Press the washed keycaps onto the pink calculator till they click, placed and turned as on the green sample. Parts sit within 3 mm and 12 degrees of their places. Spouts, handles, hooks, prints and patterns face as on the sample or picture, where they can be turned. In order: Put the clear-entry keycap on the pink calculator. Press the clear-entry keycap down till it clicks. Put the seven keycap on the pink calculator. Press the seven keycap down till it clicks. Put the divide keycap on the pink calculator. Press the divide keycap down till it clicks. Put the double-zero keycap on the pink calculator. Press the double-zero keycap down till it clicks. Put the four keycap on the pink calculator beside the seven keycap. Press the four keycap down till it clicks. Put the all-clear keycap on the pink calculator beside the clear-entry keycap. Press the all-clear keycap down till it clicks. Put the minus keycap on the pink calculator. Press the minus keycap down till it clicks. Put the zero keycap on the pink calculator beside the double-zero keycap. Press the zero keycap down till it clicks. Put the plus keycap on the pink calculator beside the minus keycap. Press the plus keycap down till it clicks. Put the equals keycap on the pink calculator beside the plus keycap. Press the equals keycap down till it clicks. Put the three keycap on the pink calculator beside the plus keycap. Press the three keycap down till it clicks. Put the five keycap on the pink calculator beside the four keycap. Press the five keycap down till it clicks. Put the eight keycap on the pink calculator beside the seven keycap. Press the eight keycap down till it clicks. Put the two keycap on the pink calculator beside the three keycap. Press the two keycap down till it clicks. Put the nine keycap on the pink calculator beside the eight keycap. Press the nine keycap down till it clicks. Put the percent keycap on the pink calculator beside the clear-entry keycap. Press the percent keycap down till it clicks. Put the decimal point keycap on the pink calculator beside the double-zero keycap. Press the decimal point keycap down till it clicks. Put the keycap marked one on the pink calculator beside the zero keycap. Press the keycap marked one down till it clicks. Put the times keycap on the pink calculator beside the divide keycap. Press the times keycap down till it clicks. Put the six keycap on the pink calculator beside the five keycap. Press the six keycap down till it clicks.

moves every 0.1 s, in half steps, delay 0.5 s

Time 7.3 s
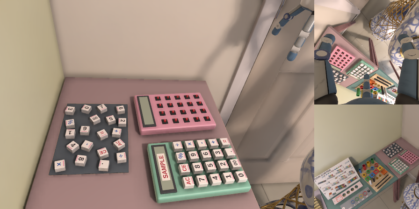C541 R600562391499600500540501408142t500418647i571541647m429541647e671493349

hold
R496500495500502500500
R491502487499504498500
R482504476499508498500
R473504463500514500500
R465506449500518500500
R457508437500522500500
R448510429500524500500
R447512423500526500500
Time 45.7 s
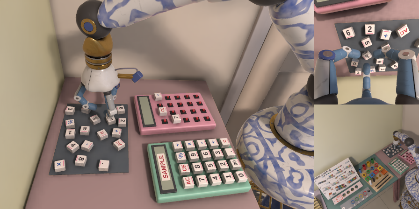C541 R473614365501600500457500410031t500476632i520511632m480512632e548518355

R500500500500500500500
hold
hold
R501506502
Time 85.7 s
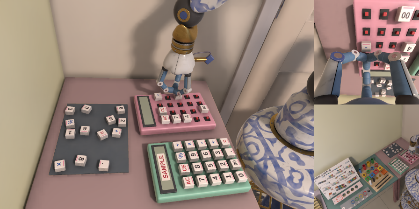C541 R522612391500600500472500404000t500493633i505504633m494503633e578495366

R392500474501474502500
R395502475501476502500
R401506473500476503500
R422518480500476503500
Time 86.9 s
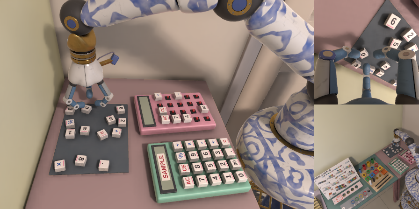C541 R463617375501600500525500403031t500476633i520512632m479512633e540530365

R501512502
R500514500
R500512500
R500508500
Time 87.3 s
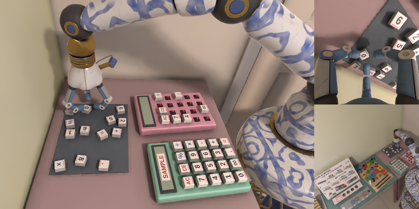C541 R463619375500600500527500404031t500476633i520512632m479512633e540531365

hold
hold
Rt500504500i498499500m503499500
Rt500506500i496498500m505498500
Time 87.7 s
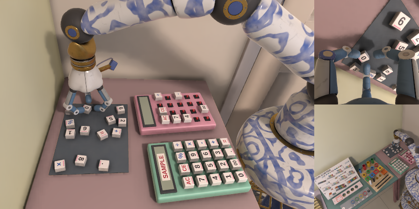C541 R463621375500600500527500404031t500476633i520512632m479512633e539532365

hold
Rt500504500i496498500m504497500
Rt500499499i500499500m501499499
Rt500500498i499499499m503497498
hold
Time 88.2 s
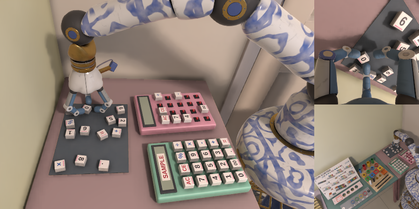C541 R463622375500600500527500404030t500477633i520512632m480511633e539532365

Rt500503499i498499499
hold
hold
R502496499
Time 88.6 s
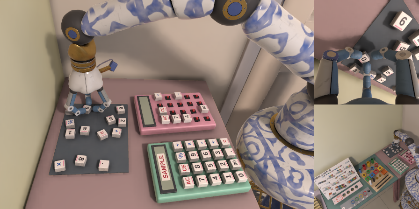C541 R463622375500600500527500404023t500481633i516510632m483511634e539532365

R502490499
R500474500
R503460500500502500500
R519448499500518500500
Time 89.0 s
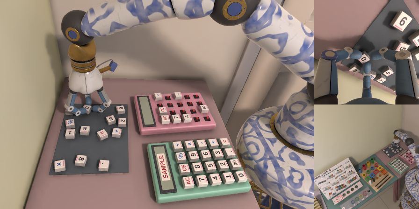C541 R463622375500600500527500404022t500480633i515509631m483511633e539532365

R540446498500540500500
R566464496500562500500e547432473
R585484495499578498500
R593496495499584498500m502496498
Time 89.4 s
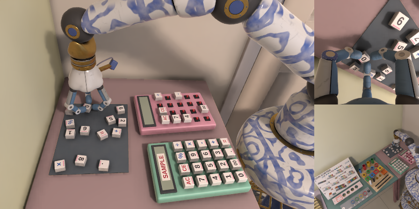C541 R463619375500600500527500404022t500480633i515508631m483511633e540531365

R595498495502586499500
R595500495500586497500
R595500495500586497500
R595500495500586497500
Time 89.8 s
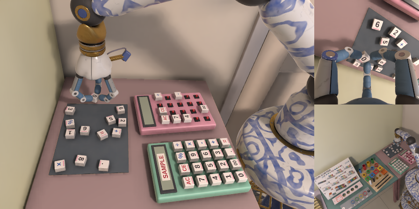C541 R471610374499600500499500400022t500480633i515508631m483511633e547519362

R594500494500586497500
R594500494500586497500
R594500494502586499500
R595500495502586499500
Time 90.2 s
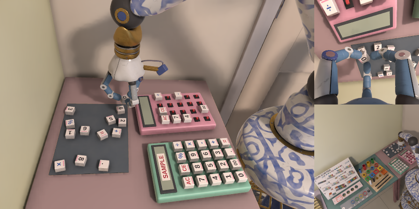C541 R492609373499600500439499421022t500480633i515508631m483511633e561506356

R595500495499584498500
R591500496499584498500
R585500495500584497500
R574502496500574497500
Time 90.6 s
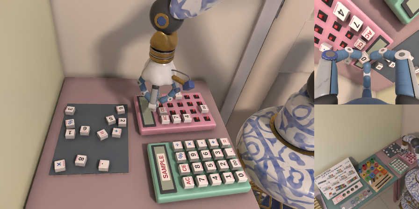C541 R513609373500600500403500475022t500480633i515508631m483511633e575497353

R559504497500558497500
R540506498500538497500
R523508498502520499500
R509506499500508500500
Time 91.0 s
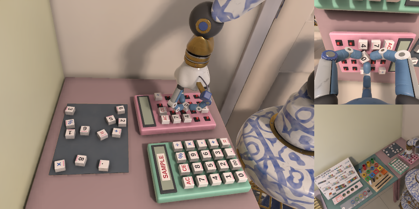C541 R533609372499600500408499538022t500480633i515508631m483511633e591491355

hold
hold
R500500500
R500502500
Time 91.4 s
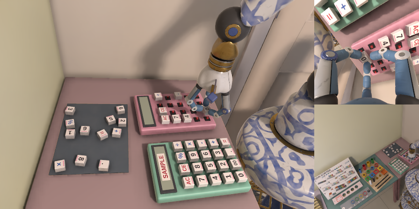C541 R547610371500600500433500574022t500480633i515508631m483511633e601488359

R500510500502504499500
R499518498502508499500
R499516498500506500500
R498512501
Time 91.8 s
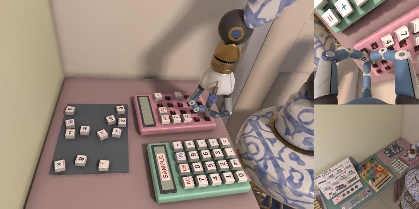C541 R548611371500600500436500577022t500480633i515508631m483511633e602488360

R501506502
R500504500
hold
hold
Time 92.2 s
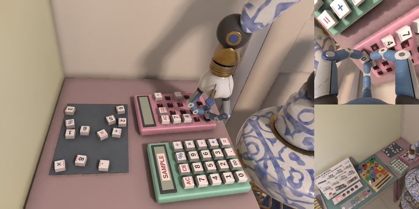C541 R548614371500600500439500579022t500480633i515508631m483511633e599489358

hold
Rt500502499m501497499
Rt500501500m500499500
Rt500499500m499500500
